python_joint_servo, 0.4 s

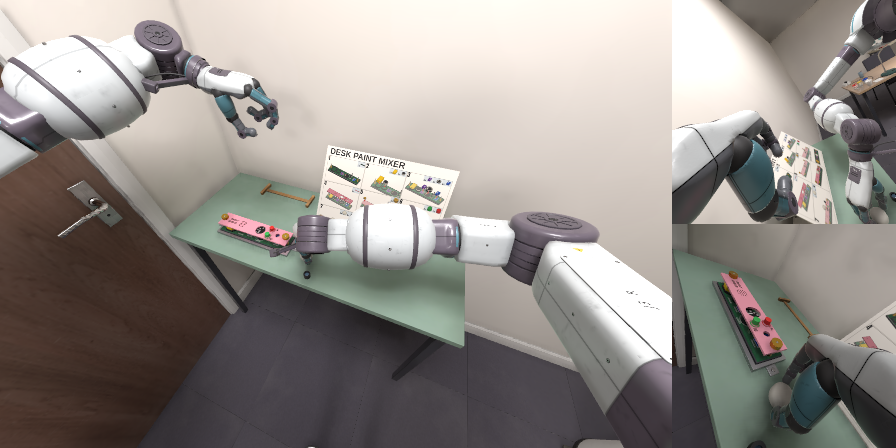R joints 91 18 -97 107 -150 71 -104, 607 180 26, 0 0 -100, 92 40 0, 23, tips 22 28 153, 22 89 155, 9 54 93. L joints 103 61 -71 86 141 -74 -69, 711 279 384, 1 -42 -91, -1 91 -42, 20, tips 24 -30 133, 25 -87 135, 9 -54 92. Torso joints 485. Base. Head 9 48. Camera 191 12 647, 67 11 -74, 16 -99 0
right.servo_j([1.585, 0.310, -1.699, 1.863, -2.617, 1.246, -1.809])
right.gripper.move(0.023)
right.move_thumb(0.022, 0.028, 0.153)
right.move_index(0.022, 0.089, 0.155)
right.move_middle(0.009, 0.054, 0.093)
left.servo_j([1.794, 1.073, -1.232, 1.502, 2.463, -1.297, -1.203])
left.gripper.move(0.020)
left.move_thumb(0.024, -0.030, 0.133)
left.move_index(0.025, -0.087, 0.135)
left.move_middle(0.009, -0.054, 0.092)
torso.move(0.485)
base.move(0.000, 0.000, 0.000)
head.move(0.158, 0.832)

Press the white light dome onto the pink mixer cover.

right.servo_j([1.613, 0.312, -1.681, 1.884, -2.583, 1.271, -1.813])
right.gripper.move(0.008)
right.move_thumb(0.022, 0.038, 0.151)
right.move_index(0.023, 0.079, 0.153)
right.move_middle(0.009, 0.054, 0.086)
left.gripper.move(0.021)
left.move_thumb(0.024, -0.029, 0.133)
left.move_index(0.026, -0.087, 0.136)
left.move_middle(0.009, -0.054, 0.093)
head.move(0.156, 0.833)
